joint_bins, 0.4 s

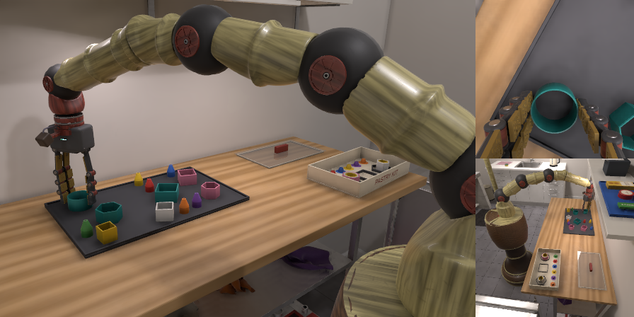R joints 6 60 11 39 0 70 74, 853 -84 40, -1 0 -100, -98 -18 1, 56. Torso joints 249. Base. Camera 125 512 446, 41 -85 -33, -90 -45 2

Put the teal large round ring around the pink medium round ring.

132 105 130 142 128 135 124 91 128 128 128 128
